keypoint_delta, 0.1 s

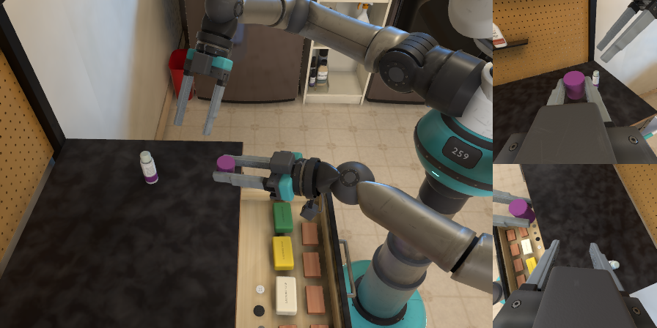R -103 522 574, -27 78 -57, -91 -2 41, 53. L -38 538 473, -91 23 34, 35 0 94, 32. Camera 949, 0 74 67, 100 0 0

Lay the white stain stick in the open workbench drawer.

R481546534501488482481487496 L502508498487485472509485531
